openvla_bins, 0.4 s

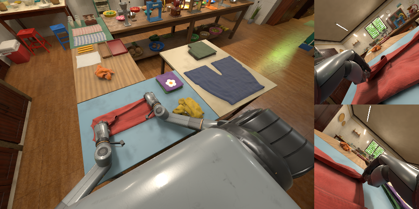R -81 -44 804, -29 -3 96, -36 -92 -14, 0, tips 16 50 120, 24 55 124, 6 54 124, -13 50 121. L -322 138 668, -26 1 97, 37 92 9, 0, tips 16 -44 121, 24 -56 125, 6 -55 124, -13 -50 121. Base. Camera 688, 0 -55 -83

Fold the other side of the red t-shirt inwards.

130 131 127 129 128 129 0 128 128 128 128 128 128 128 128 128 128 128 128 129 132 129 130 127 129 0 128 128 128 128 128 128 128 128 128 128 128 128 128 128 128
